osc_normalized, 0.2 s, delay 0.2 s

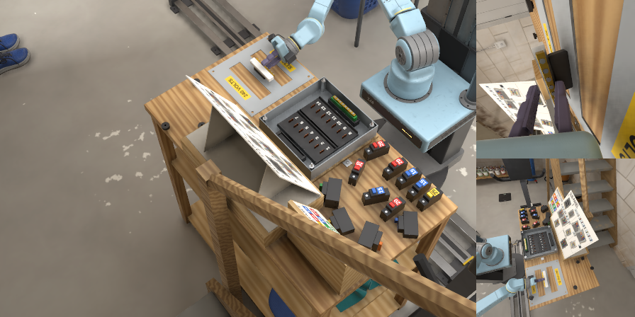R 445 -303 34, 95 -3 -31, -31 1 -95, 23. Base. Camera 1255 812 1613, -27 -47 -84, -81 59 -6

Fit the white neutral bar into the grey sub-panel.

[-0.003, 0.000, 0.008, 0.000, 0.000, 0.000, 0.47, 0.000, 0.000, 0.000]
